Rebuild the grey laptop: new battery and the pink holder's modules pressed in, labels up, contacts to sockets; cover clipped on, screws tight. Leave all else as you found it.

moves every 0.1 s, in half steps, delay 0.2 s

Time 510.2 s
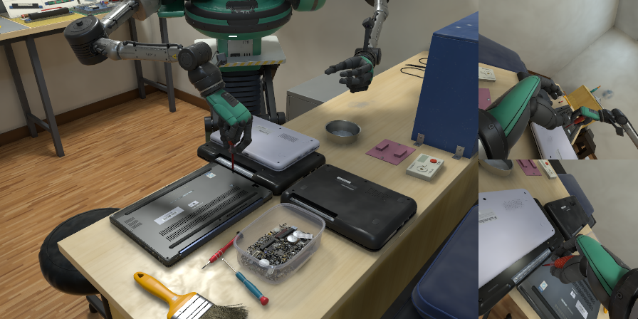C531 R493623468486599499589512457009t516533624i524558625m506556625r490543556l478542551e404572517 L558595509410500456456500590042t515482624i523425626m506425625r490460566l479461560e615562624

hold
R499504502502508501500
R497506500502522501500
R498506499499538502500
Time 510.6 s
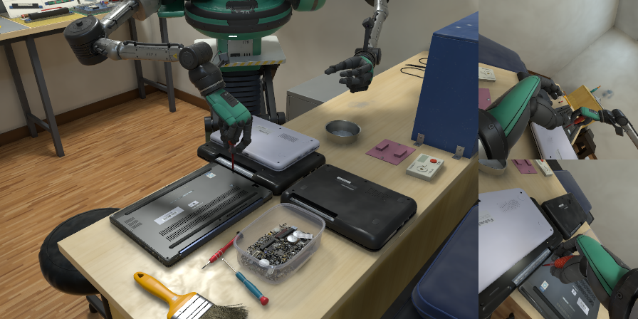C531 R493623468486599500588512454009t516533624i524558625m506556625r490543556l478542551e404572518 L558594509410500456456500590042t515482624i523425626m506425625r490460566l479461560e615562624

R497504500499552502500
R497504500500566500500
R496506499502580501500
R497506500500590503500
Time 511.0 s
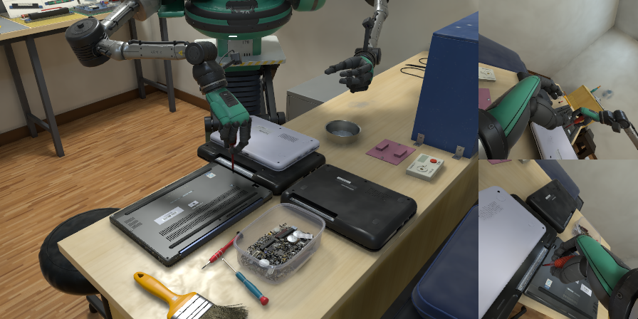C531 R493623468487599504570512430009t516533624i524558625m506556625r490543556l478542551e405573518 L558594509410500456456500590042t515482624i523425626m506425625r490460566l479461560e615562624

R497506500499596502500
R497504500499596502500
R497504500499594502500
R499504502500584503500
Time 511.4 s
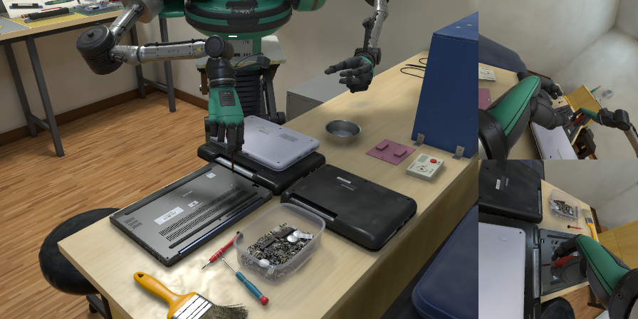C531 R493623468492599511513512402009t516533624i524558625m506556625r490543556l478542551e411578516 L558594509410500456456500590042t515482624i523425626m506425625r490460566l479461560e615562624

R499504502500568503500
R499506502499544502500t501517494i497491497
R499504502500520500500
R499504502502506501500
